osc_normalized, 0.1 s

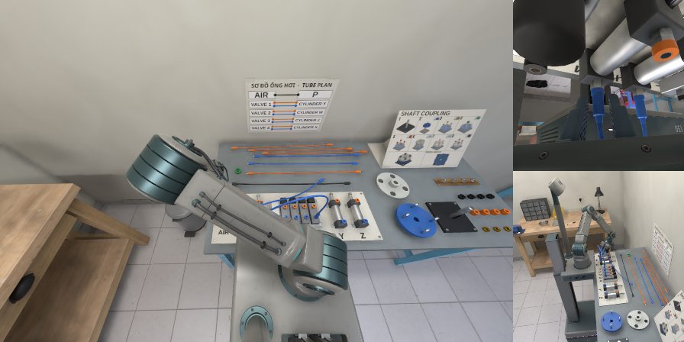R 239 221 85, -59 -43 -69, 59 -81 0, 24. Base. Head 0 54. Camera -4 150 759, 58 0 -81, 0 -100 0

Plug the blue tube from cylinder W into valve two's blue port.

[0.031, 0.025, 0.013, 0.000, 0.000, 0.000, 0.56, 0.000, 0.000, 0.000, 0.000, 0.000]
